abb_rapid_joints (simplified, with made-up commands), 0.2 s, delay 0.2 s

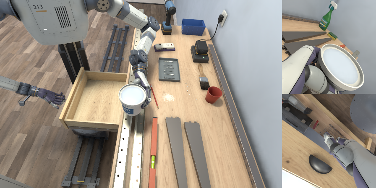R joints 15 57 -106 95 -137 -41 -24, 184 -124 764, 32 89 32, 10 30 -95, 0, tips 64 95 80, 23 80 105, 5 84 111, -13 78 106, -32 69 91. L joints -11 55 -10 125 6 -29 121, 522 253 1012, 56 -73 -38, -79 -61 0, 89, tips 14 7 124, 20 -98 125, 4 -97 125, -13 -94 122, -27 -91 109. Torso joints 767. Base. Camera 945 122 1602, -59 23 -78, 32 95 4
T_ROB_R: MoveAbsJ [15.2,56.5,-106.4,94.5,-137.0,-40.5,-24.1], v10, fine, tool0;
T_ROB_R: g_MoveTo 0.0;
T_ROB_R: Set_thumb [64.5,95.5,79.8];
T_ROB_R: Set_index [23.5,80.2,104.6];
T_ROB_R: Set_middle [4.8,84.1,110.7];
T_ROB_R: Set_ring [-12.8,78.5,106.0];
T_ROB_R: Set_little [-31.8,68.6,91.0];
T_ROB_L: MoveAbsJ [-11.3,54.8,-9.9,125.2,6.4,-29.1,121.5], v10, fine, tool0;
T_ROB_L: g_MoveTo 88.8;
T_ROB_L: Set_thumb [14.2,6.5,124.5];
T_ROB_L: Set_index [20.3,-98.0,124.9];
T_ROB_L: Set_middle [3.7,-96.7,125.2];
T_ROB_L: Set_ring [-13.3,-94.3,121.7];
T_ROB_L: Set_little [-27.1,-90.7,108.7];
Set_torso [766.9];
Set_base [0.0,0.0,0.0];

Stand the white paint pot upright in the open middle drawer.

T_ROB_R: MoveAbsJ [15.2,56.5,-106.4,94.5,-137.0,-40.6,-24.1], v10, fine, tool0;
T_ROB_R: Set_thumb [63.9,96.1,79.3];
T_ROB_R: Set_index [23.5,79.9,104.3];
T_ROB_R: Set_middle [4.8,83.7,110.6];
T_ROB_R: Set_ring [-12.8,78.0,105.8];
T_ROB_R: Set_little [-31.7,68.8,91.4];
T_ROB_L: MoveAbsJ [-6.0,56.8,-22.4,128.3,10.9,-22.7,114.3], v300, fine, tool0;
T_ROB_L: g_MoveTo 74.2;
T_ROB_L: Set_thumb [16.5,-34.5,125.5];
T_ROB_L: Set_index [20.4,-74.8,126.1];
T_ROB_L: Set_middle [4.0,-82.1,124.5];
T_ROB_L: Set_ring [-12.4,-89.0,122.0];
T_ROB_L: Set_little [-27.5,-92.3,108.7];
